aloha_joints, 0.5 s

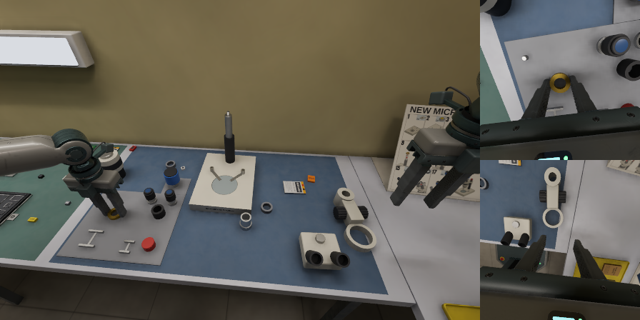R joints 123 65 -111 126 -74 90 -121, 460 -342 214, 0 0 -100, 0 -100 0, 60. L joints 95 71 -111 113 85 -75 42, 503 441 14, 0 0 -100, 0 -100 0, 43. Torso joints 600. Base. Camera 138 8 579, 75 7 -66, 9 -100 0
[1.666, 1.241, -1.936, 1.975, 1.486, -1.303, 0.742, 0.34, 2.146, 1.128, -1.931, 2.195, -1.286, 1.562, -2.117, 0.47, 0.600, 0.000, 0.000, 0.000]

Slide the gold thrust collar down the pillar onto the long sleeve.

[1.741, 1.172, -1.865, 1.965, 1.577, -1.418, 0.785, 0.26, 2.146, 1.128, -1.932, 2.194, -1.287, 1.562, -2.118, 0.47, 0.600, 0.000, 0.000, 0.000]
